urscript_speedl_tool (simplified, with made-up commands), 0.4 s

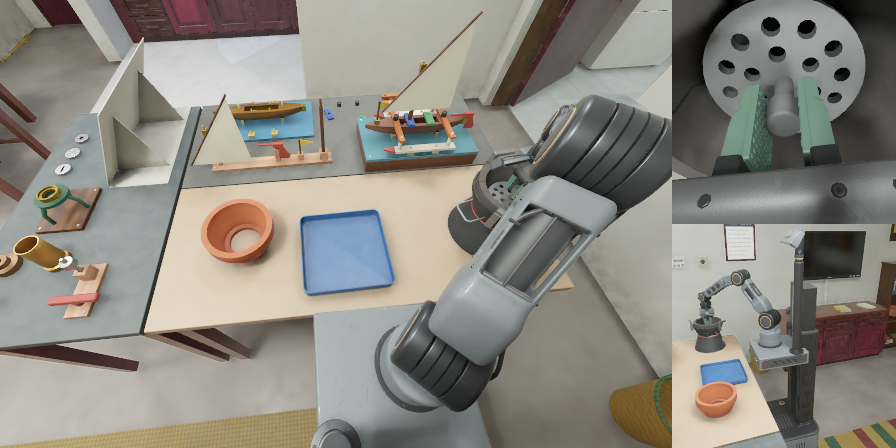R 461 548 456, -1 100 0, -26 0 97, 21. Base. Head -5 57. Camera 739, -1 84 54, 100 1 0

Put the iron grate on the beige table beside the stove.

speedl(in_tool([0.054, 0.045, -0.198, -0.01, -0.01, 0.01]), a=5)
rq_move(254)
set_base([0.000, 0.000, 0.000])
set_head([0.00, 0.00])
